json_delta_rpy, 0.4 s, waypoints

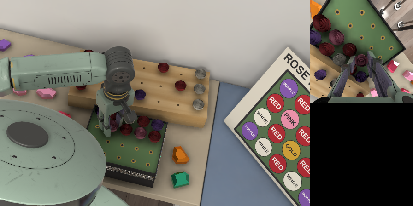R 550 95 98, 0 0 -100, -92 39 0, 31. Base. Camera -137 -300 1261, 56 23 -79, 54 -83 13

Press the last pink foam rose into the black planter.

{"arm": {"position": {"x": 0.1, "y": -0.2, "z": -4.4}, "rotation": {"roll": -0.3, "pitch": 0.3, "yaw": 0.0}, "grip": 0.38}, "base": {"forward": -0.1, "left": 0.1, "turn_left": 0.0}}
